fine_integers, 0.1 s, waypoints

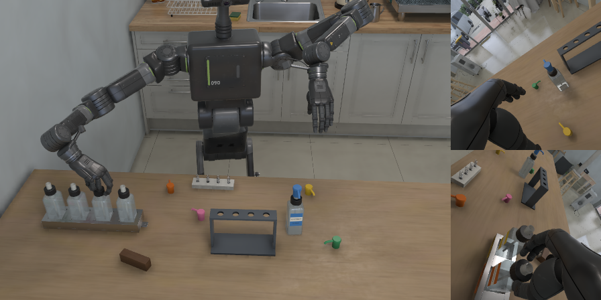R 516 -456 1028, -1 1 -100, 38 92 0, 42, tips 15 19 124, 24 75 125, 6 75 126, -10 40 66, -21 39 59. L 408 276 1186, 0 0 -100, -100 0 0, 96, tips 15 12 123, 21 -106 124, 4 -106 125, -13 -107 122, -28 -104 102. Base. Camera 1732 -90 2014, -82 4 -57, 6 100 -2
51585,-45564,102838,-6076,-30738,-63,4153,1525,1871,12439,2426,7526,12543,613,7521,12557,-981,4007,6582,-2120,3934,5903,40818,27587,118634,22216,-22190,-6,9600,1503,1198,12309,2111,-10565,12424,402,-10618,12530,-1256,-10691,12154,-2815,-10436,10223,0,0,0

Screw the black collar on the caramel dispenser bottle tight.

51596,-45712,102784,-6257,-30713,1,4139,1520,1861,12438,2423,7511,12538,610,7482,12555,-991,4016,6566,-2127,3972,5871,40704,27569,118677,22218,-22196,13,9600,1501,1197,12309,2112,-10564,12424,402,-10618,12530,-1257,-10691,12154,-2816,-10435,10223,-22,-23,-10
